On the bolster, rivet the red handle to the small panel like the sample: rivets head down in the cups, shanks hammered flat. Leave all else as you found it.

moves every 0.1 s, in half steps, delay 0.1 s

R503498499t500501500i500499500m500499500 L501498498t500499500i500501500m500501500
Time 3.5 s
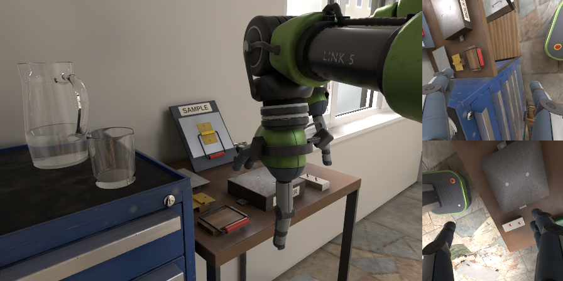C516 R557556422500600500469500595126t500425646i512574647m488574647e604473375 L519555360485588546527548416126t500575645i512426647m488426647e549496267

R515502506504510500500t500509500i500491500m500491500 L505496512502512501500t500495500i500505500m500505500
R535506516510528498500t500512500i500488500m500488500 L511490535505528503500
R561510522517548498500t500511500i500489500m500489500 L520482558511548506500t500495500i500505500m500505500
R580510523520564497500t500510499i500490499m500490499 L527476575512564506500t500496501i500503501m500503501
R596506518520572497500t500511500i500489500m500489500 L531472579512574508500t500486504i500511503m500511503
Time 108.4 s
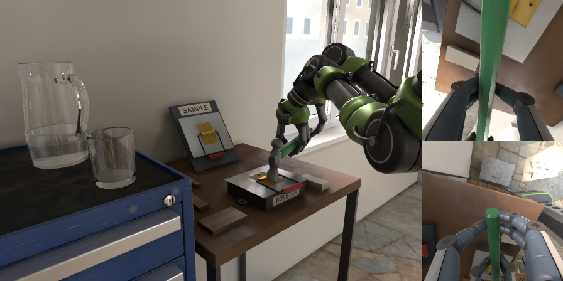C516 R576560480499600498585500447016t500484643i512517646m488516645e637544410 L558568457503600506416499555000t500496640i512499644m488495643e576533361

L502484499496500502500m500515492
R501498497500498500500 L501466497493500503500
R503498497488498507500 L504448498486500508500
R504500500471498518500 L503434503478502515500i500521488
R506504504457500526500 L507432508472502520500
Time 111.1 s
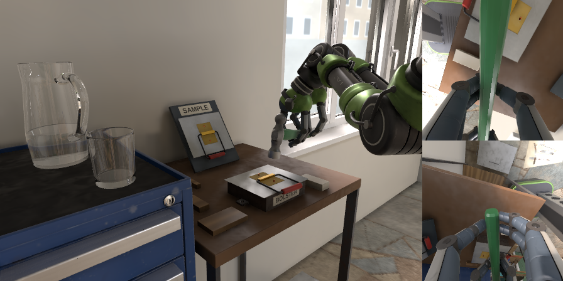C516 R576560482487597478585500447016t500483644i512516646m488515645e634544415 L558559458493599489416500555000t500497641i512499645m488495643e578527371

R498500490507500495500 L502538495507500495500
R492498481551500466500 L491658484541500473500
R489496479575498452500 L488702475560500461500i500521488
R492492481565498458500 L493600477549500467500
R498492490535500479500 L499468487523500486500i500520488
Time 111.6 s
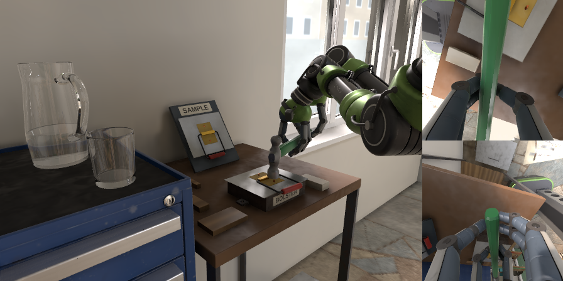C516 R576561481492599486585499447016t500483644i512516646m488516645e635544413 L558574458498600497416500555000t500496640i512499645m488495643e577531365

R504498500493500505500 L505388502490500508500
R508502510461500527500 L507378508466500523500
R508502514439500540500 L510390515452500530500i500520488
R508506510437500541500 L512398519454500530500i500521488
R505502502456500529500 L512430513470500521500
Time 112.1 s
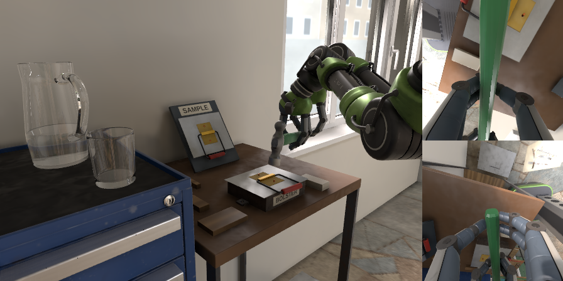C516 R576560482489598482585500447016t500483644i512517646m488516645e635544414 L558561458495600492416500555000t500496641i512499645m488495643e577528369

R501500493488500507500 L505492502493500505500
R496500484534500477500 L495610489529500482500
R489498479570500454500 L489710479557500464500
R489494479572498453500 L489658474554500463500
R495490487550498469500 L494518481
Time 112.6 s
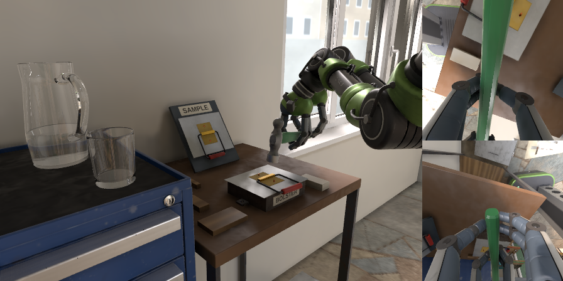C516 R576561482489598481585499447016t500483644i512516646m488516645e635544414 L559570459496600494416500555000t500496640i512499645m488495643e577529367

R501494497509500496500 L501404497502500499500i500520488
R507502506472500520500 L506372504473500518500
R509504511445500535500 L512382513456500529500
R509506511433500542500 L514392518453500532500i500521488m500515492
R507502506447500535500 L513416516463500526500
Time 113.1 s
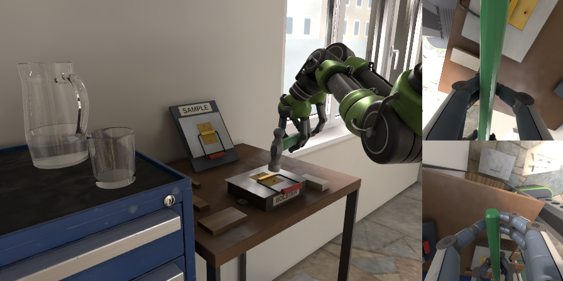C516 R576560481492599486585500447016t500483643i512517646m488516645e635544413 L558563458497600495416500555000t500496641i512499645m488496643e577529367

Rt500525489i500475488
hold
hold
hold
hold
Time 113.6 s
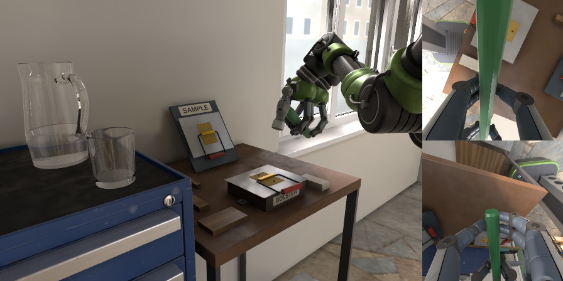C516 R577560482477590464585501447016t500483644i512516646m488516645e634543419 L559553459486597479416500555000t500496641i512500645m488495644e580522378

R496504491534500478500 L496594495527500482500
R493502483568500455500 L490700485557500464500
R491496478577498449500 L488684475560500461500
R492488481557498464500 L492550475541500473500
R500492494518500491500t500527487 L501428491509500494500i500520488
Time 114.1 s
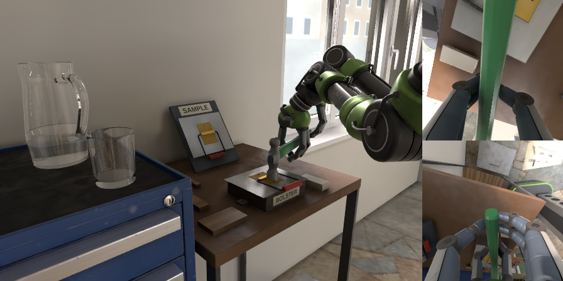C516 R576561481495599491585499447016t500482644i512516646m488515645e636544412 L558576458500600500416500555000t500496640i512500645m488495644e576532362

R504500505478500515500 L505380502477500514500
R509504511449500534500 L509384511459500526500
R510506513435500542500 L512392519451500533500i500521488
R507504508443500536500 L514410518459500527500t500480485
R504500500466500523500
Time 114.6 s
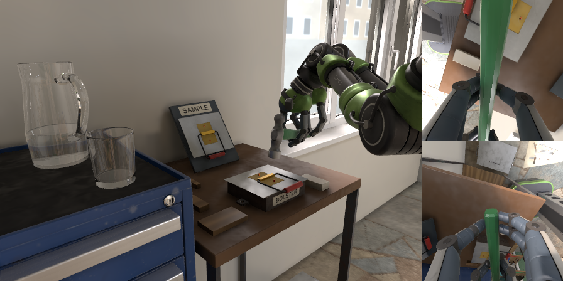C516 R576561482487597478585500447016t500482644i512516646m488515644e634544415 L558559458493599489416500555000t500496641i512500645m488496643e578527371

R498498490507500495500 L502538495507500495500
R492498481551500466500 L491658484543500474500
R488496477575498450500 L488702475560500461500t500480486
R492492481563498459500 L493600477547500468500
R498492490533498480500 L499466487522500485500t500481486i500520488
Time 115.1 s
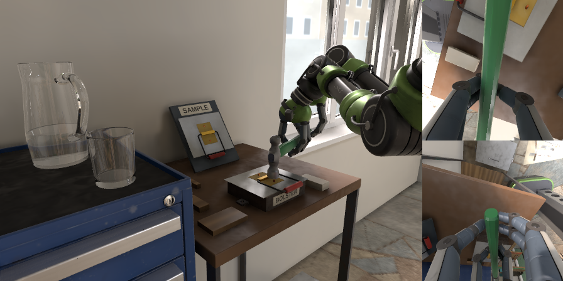C516 R576561481493599486585499447016t500482644i512516645m488515645e635544413 L558574459498600497416500555000t500496640i512500645m488496643e577531364

R505498502492500507500t500527486m500480491 L505388502490500508500
R507502508461500527500 L506378509466500523500
R507504512440500539500 L510390515452500530500
R508506510437500541500 L512398519454500530500
R505502502456500529500 L512430513470500521500
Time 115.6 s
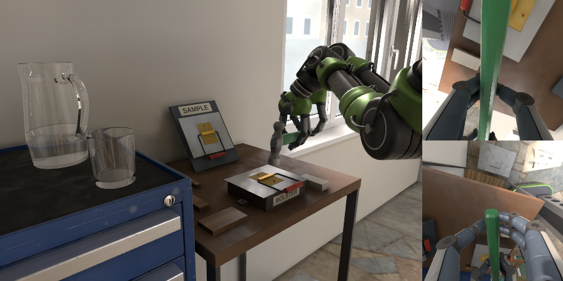C516 R576560482489598482585500447016t500483644i512516646m488515644e635544414 L558561458495600492416500555000t500496641i512500645m488496643e577528369

R501500493488500507500 L507492501493500505500t500480486
R496500484534498477500 L497610488529502482500
R489498479570498454500 L489704479557502464500
R489494479572498453500 L490652476555500465500
R495490487550500469500 L495512483t500481486i500520488
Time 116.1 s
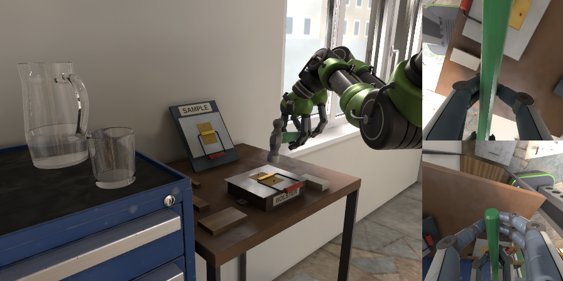C516 R576561482489598481585499447016t500483644i512516646m488515645e635544414 L559570459496600494417500555000t500496640i512500645m488496643e577529367

R503494497507500497500 L501408497502498499500m500515491
R507500506471500518500 L504378505473500518500
R509504511445500535500 L509388511456500529500
R509506511435500542500 L512392519451500533500i500521488m500515492
R507504506447500535500 L513416516462500524500
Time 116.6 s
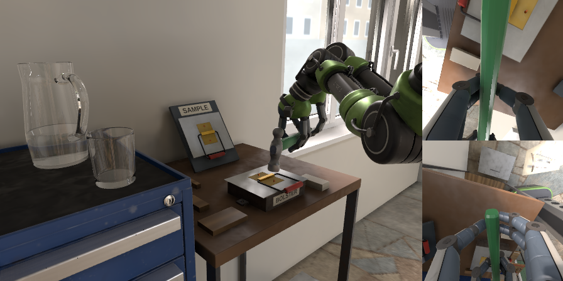C516 R576560481492599486585499447016t500483644i512516646m488516645e635544413 L558563458497600495416500555000t500496641i512500645m488496643e577529367

L509456507481500512500
R497500488515498490500 L500562494515500490500
R492498480558498461500 L490676480548500470500
R488494477575498452500 L488690475560500461500
R492492481562498462500 L493572477544500471500
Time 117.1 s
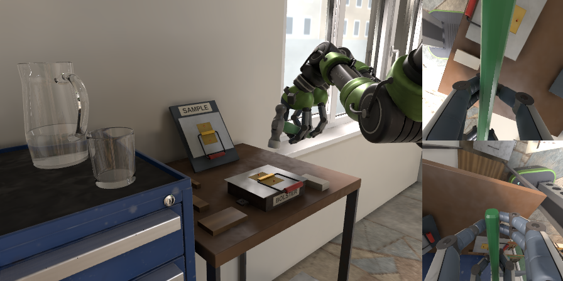C516 R577561482486596476585499447016t500483644i512516646m488516645e634543415 L559565460493599490416500555000t500496640i512500645m488496643e578527370

R500494494526500485500 L501446491515500490500i500519488
R506500504487500510500 L505382502483500511500
R509502511456500529500 L508380510460500525500
R510502513437500541500 L511392517451500533500t500480486i500521488
R508504510439500540500 L512404519457500528500
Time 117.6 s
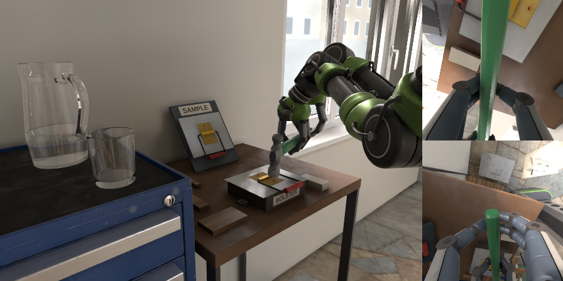C516 R576560481494599490585500447016t500483643i512517646m488516645e636544412 L558565457499600498416500555000t500496641i512500645m488496643e577530365

R504502500459500527500 L512428513473500518500
R501500491496500502500 L504506498500500500500
R495500483543498472500 L494630485537502479500
R489496479573498451500 L488714475560500462500
R490492480569498457500 L490634476551500466500
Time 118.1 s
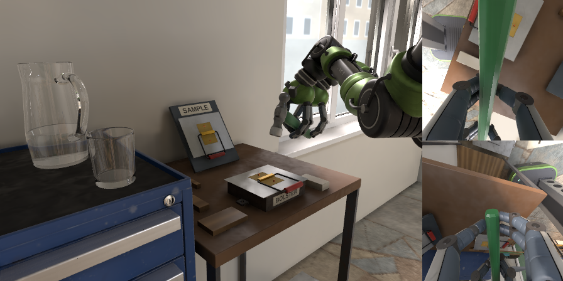C516 R577561482483594472585500447016t500483644i512517646m488516645e634543416 L559560460491599486416500555000t500495641i512500645m488496644e579525373

R495492489543498474500 L497488486527498481500t500482486i500519488
R504496498501500502500 L503398501495500504500
R507502508466500523500 L507380506469500519500
R509502511442500537500 L510392513454500530500t500481486i500520488
R508506510435500542500t500525488i500474487m500478490 L512386519452500530500
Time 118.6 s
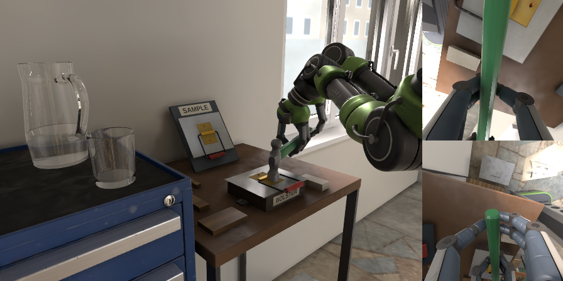C516 R576560481496600493585500447016t500483643i512517646m488516645e636544412 L558566457501600501416500555000t500496641i512500645m488496643e576531364

R506504504451500533500 L512416514466500523500
L509448507
R501500493 Lt500480486
hold
hold
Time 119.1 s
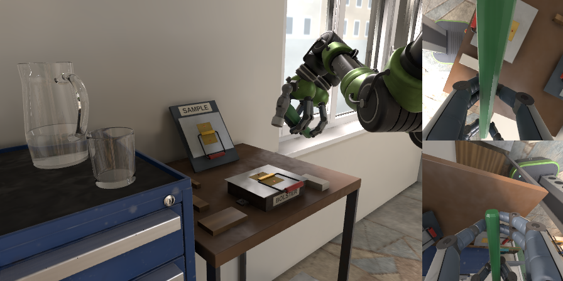C516 R577560482477590464585501447016t500483643i512517646m488516645e634543418 L559553460486597479416500555000t500496641i512501644m488496643e580521378

hold
R481502523 L483492526
R461502546 L464492549
R451502559 L452490563500500500500
R453504554 L454492557
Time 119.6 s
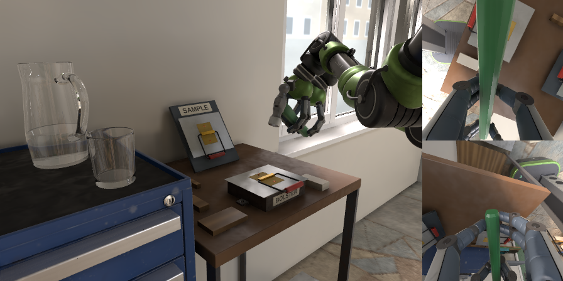C516 R574560486477590464585501447016t500483643i512517646m488516645e632543422 L557552463486597479416500555000t500496641i512501645m488496644e579519381

R469502534 L470490538
R483500511507500495500 L486508514507502497500
R491500493536500477500 L493602492531502481500
R492500480570498454500 L489708479558500463500
R489496479575498452500 L491676473558500461500
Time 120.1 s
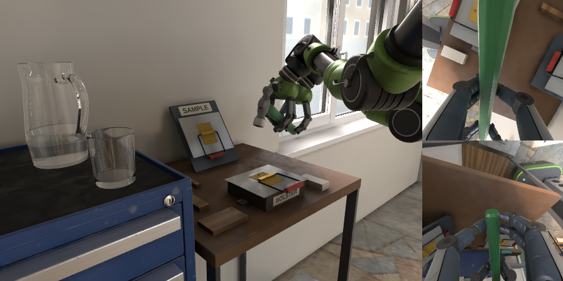C516 R568561494481593468585500447016t500483644i512517646m488516645e628541429 L550557471489598483417500555000t500496640i512501644m488496643e575515385

R491492484555498467500 L494538479
R498492496512500493500 L501422493505500496500t500482486i500519488
R507498506474500517500m500479492 L507380501476500516500
R511502511447500535500 L511388511457500528500
R511506511435498542500 L514390518451500533500t500479485i500520488
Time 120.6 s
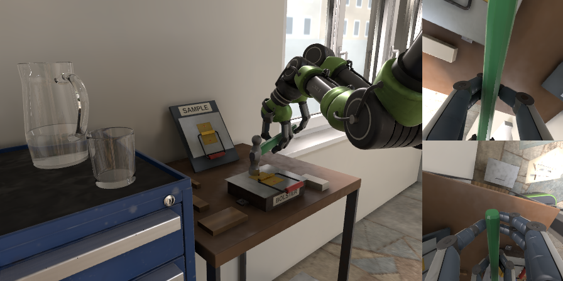C516 R567560492498600496585499447016t500484643i512517646m488516645e628543423 L549568469502600503417500555000t500497641i512501644m488497643e572525373

R508506503445500535500t500524489m500477490 L513406516461500527500
hold
R497500488512500493500 L500548494512500493500
R492498480556498462500 L490676480548500470500t500480486
R488494477575498450500 L489702472559500459500
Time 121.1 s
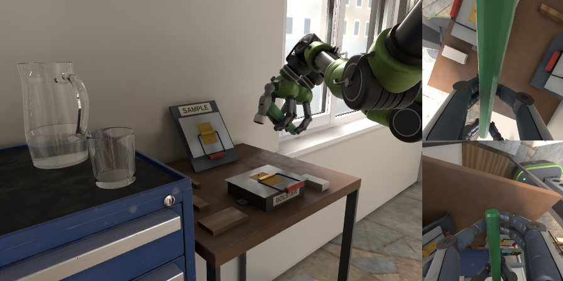C516 R568561494479592467585500447016t500483644i512517646m488516645e628541429 L551555472488598482417500555000t500496640i512501644m488496643e576514386

R491490482561498460500 L493582477544500469500
R498492494526498485500t500526487 L501450491515500490500t500482486i500518488
R506498504487500510500 L505384502485500510500
R511502511456500529500 L508382510463500526500i500518489
R510504513437500541500 L513386516453500532500t500480486i500520489
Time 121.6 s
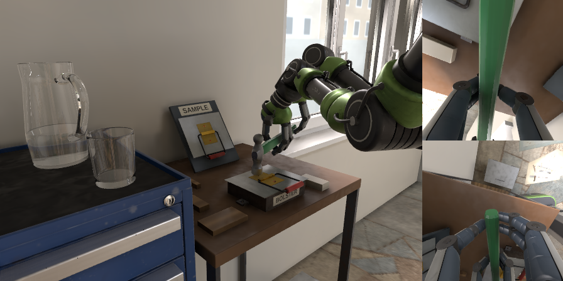C516 R567560492499600497585499447016t500483644i512516646m488515645e628543422 L549568469503600505417500555000t500496640i512501644m488497643e572526372

R507506508439500540500 L512396519457500528500
R504502500459500527500 L511428511471500518500
R501500491498500501500 L501514497500500500500i500520488
R493498483546500470500 L491640484538500476500
R488496477575500450500 L487714473560500461500
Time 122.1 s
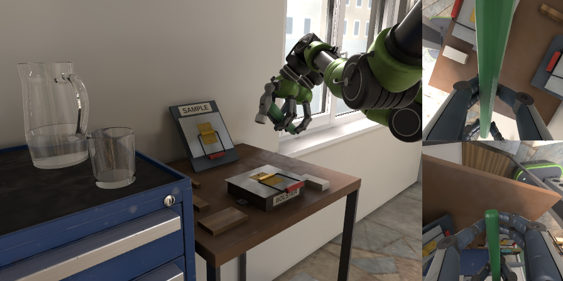C516 R568561494478591466585500447016t500483644i512516646m488515645e628541430 L551554471487597480416500555000t500496640i512501644m488497643e576513386

R489492479569498457500 L490624476551500466500
L497480486526500483500t500482486i500518488
R504496500497500503500 L504394500494500507500
R510500509462500524500 L509380507468500522500i500518489
R510502513440500539500 L512394514454500530500t500481486i500519489
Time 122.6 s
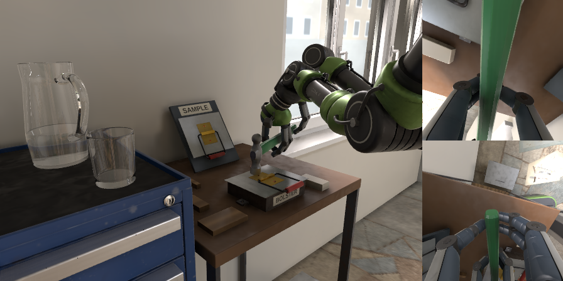C516 R567560492500600499585499447016t500483644i512516646m488515645e629543421 L549569469504600506417500555000t500495640i512502644m488497643e572526371

R509506511435500542500 L513388521454500530500t500480486
R505504502452500530500 L512418514468500522500
R501500493485500511500 L506476504490500508500
R494498485532500478500 L495602487526500485500
R489498479570498454500 L488710475557500464500
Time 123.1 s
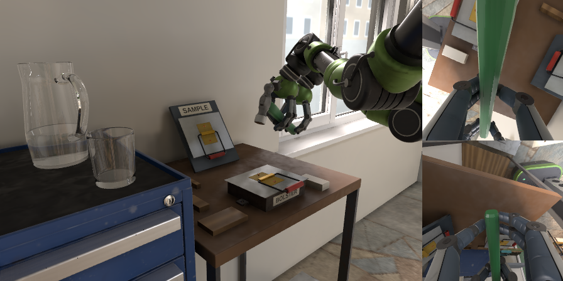C516 R568561494478591465585500447016t500483644i512516646m488515645e628541430 L551553471487597480416500555000t500496640i512502644m488497643e576513387

R489494479572498453500 L489662472556500462500
R494492485550498469500 L494522481
R501494497509500496500 L501412497502500499500t500482487i500517489
R507500506473500518500 L507380506473500518500
R509502511447500535500 L512388513456500529500
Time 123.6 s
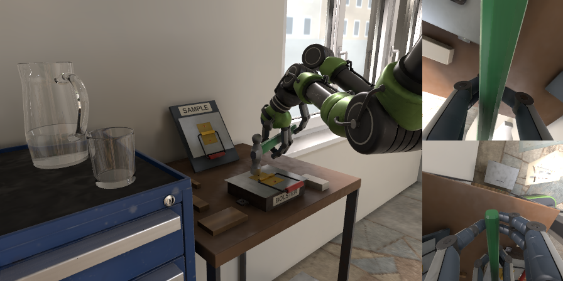C516 R567560492501600500585499447016t500483644i512516646m488515645e629543421 L549571468505600507416500555000t500495640i512503644m488497643e572527370

R511506511433500542500 L513384521453500532500t500480486i500519489
R508504503447500535500 L513410516462500524500
R503500497470500521500 L509442507
hold
L500486496
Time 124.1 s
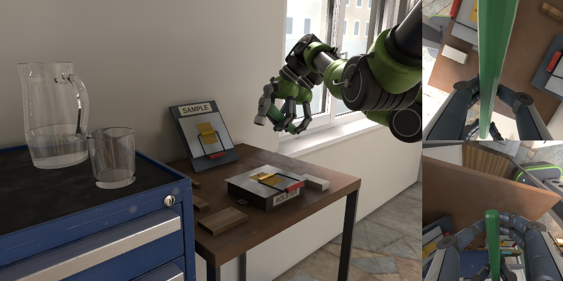C516 R568561494478591465585500447016t500483644i512516646m488515645e628541430 L551553471487597479416500555000t500495641i512502644m488497643e576513387

hold
hold
R496504491535500475500 L495604493529502482500
R493502483571500452500 L491712482558502463500
R489494479577498449500 L488686470560500461500
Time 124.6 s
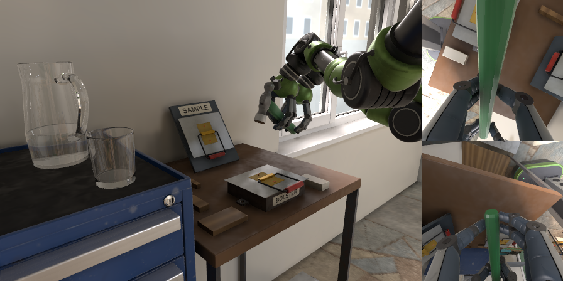C516 R568561494480592467585500447016t500483644i512516646m488515645e628541429 L550555472488598483416500555000t500495640i512502644m488496643e575514386

R492488481555498467500 L494548474539498473500
R500492494515498494500 L501422491507498495500t500484488i500515491m500514493
R507500506476500516500 L507380501476500516500t500486490i500512492m500513493
R510504513447500535500 L509384511457500528500i500513492
R510506513433500542500 L513390521451500533500t500480486i500517490m500516491
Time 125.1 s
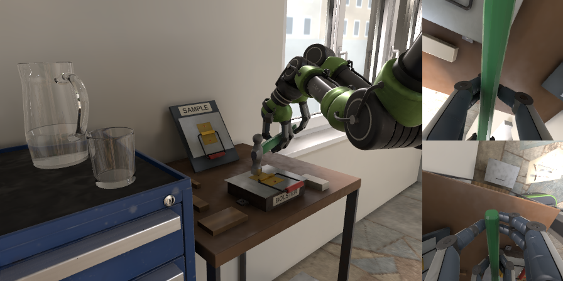C516 R567560492498600496585500447016t500483644i512516646m488515645e629543422 L549567468502600503416500555000t500495640i512504643m488496644e572525373

R509504505443500536500 L513406516460500525500
L509442507
R497498488514500492500 L499548492510502494500
R492498480558500461500 L489676479546502470500
R488496477575498450500 L489702472560500461500
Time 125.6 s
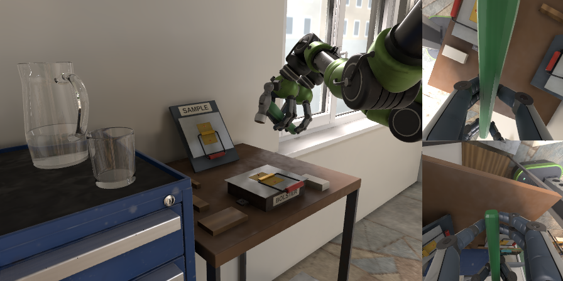C516 R568561494479592467585500447016t500483644i512516646m488515645e628541429 L551555471488598482416500555000t500495640i512503643m488496643e576514386

R491492482561498460500 L493580477545498469500
R498492494526498485500 L499450492515498490500t500487491i500512493m500512494
R506498504487500510500 L506384504485500510500
R510502509456500529500 L510382509463502526500
R509504511437500541500 L514382518453502532500t500480485i500517490m500516491
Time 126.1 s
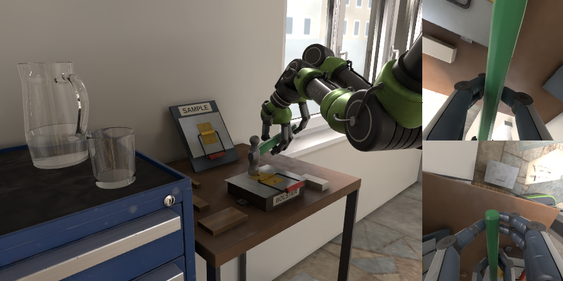C516 R567560492499600497585499447016t500483644i512516646m488515645e629543422 L549569468503600504416500555000t500496641i512504643m488496644e572526372

R507504508439500540500 L515396520457500528500
R504502500459500527500 L512430513471500518500
R499500492498498501500 L504514498500500500500
R493498483544498471500 L491640484536500477500
R488496477575498450500 L487712473560500461500
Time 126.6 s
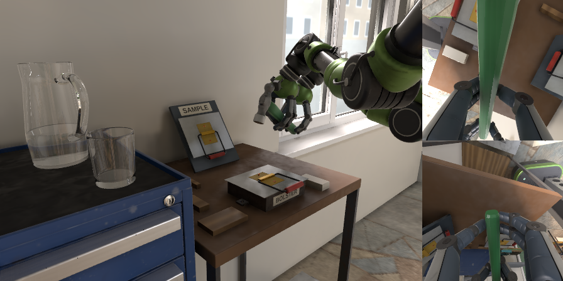C516 R568561494478591466585500447016t500483644i512516646m488516645e628541430 L551554471488597481416500555000t500495641i512504643m488497643e576513386

R489492479569498457500 L489624474551500466500t500481487
L497480486526500483500t500484489i500513492m500514493
R504496500497500503500 L504394500494500507500t500485489m500513493
R510502509462500524500 L509380507468500522500t500487491i500512493m500512494
R510504513440500539500 L512392514454500530500t500480486i500517490m500515492
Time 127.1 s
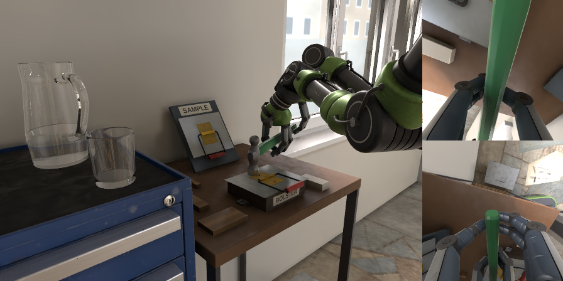C516 R567560492500600499585499447016t500483644i512517646m488515645e629543421 L549569469504600506416500555000t500495641i512504643m488497643e572526371

R508506510435500542500 L513388521455500531500
R505502502452500530500 L512420514468500522500m500515491
L509452505483500511500
L503478497493500505500
hold
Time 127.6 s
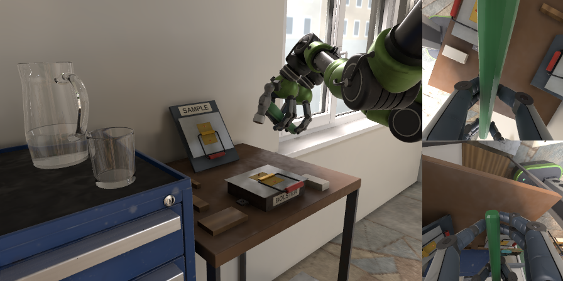C516 R568561494477591464585500447016t500483643i512517646m488516645e628541430 L551553471487597479416500555000t500495641i512504643m488497643e576513387

R500502494
hold
R500504494515500490500 L498508496510502494500
R495506489540500475500 L494534485527502482500
R493506483555498465500 L491554478538500476500
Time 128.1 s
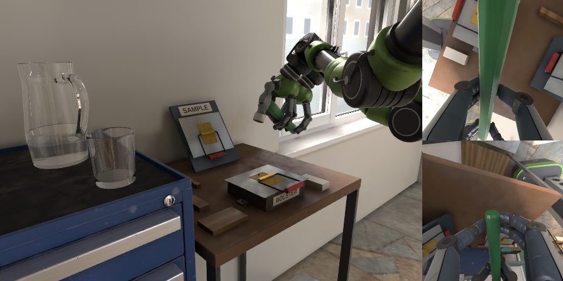C516 R568560494478591465585500447016t500483643i512517646m488516645e628541430 L551553471487597480416500555000t500495641i512504643m488497643e576513387

R492504481560498461500 L491558478539500473500
R494504485549498467500 L497546486534500477500
R499506492534500477500 L500534494526500483500
R501508497519500488500 L502522499517500489500
L502514499510500494500t500481486i500517490m500514492
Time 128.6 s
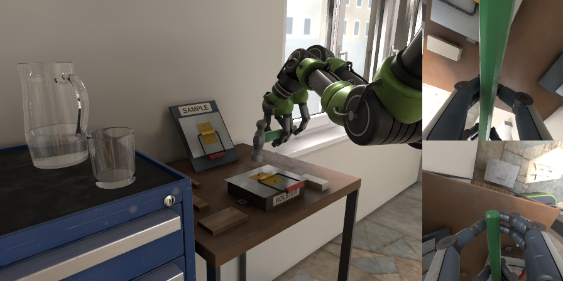C516 R567561492501600500585499448016t500483643i512517646m488516645e629543421 L549565468503600504416500555000t500495641i512504643m488497643e572526372

L501514497t500491494i500508496m500507497
L500510496t500501500i500501500m500500501
Rt500525489m500477489 L500502494t500502500i500499500m500499500
R500500496498500501500 L500492496t500503500i500497500m500498499
R501500497495500504500 Lt500503500i500496500m500497499
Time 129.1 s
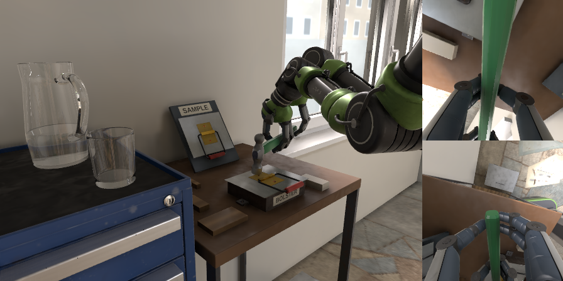C516 R567562492503600503585499447016t500483644i512516646m488516645e629543420 L550569469506599509416500554000t500497641i512503643m488495645e572528369

R501500497493500505500 L501492497498502501500t500513502i500486501m500490500
R501500497491500506500 L503490497t500527504i500476503m500482503
R501500497491500506500 L503486497498500501500t500531505i500470504m500483503
L504486494498500501500t500523505i500469505m500490503
R501498497t500526487i500476489 L504488494496500502500t500507502i500490502m500497501
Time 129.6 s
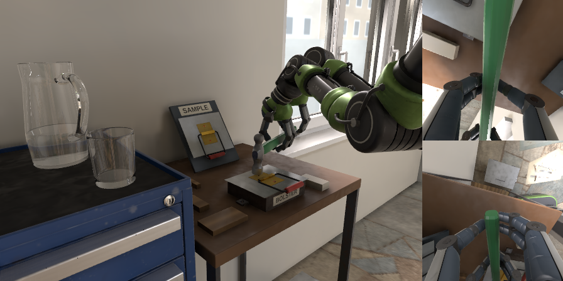C516 R567562492500600499585499447016t500482644i512516645m488515645e629543421 L550568469506599509416500555016t500517643i512485645m488481646e572527370

L504484494495500504500i500501501
L505474496493500505500t500498500i500506500
L507470495493500505500
L507468495493500505500m500501500
L507476495t500492501i500506500m500505500
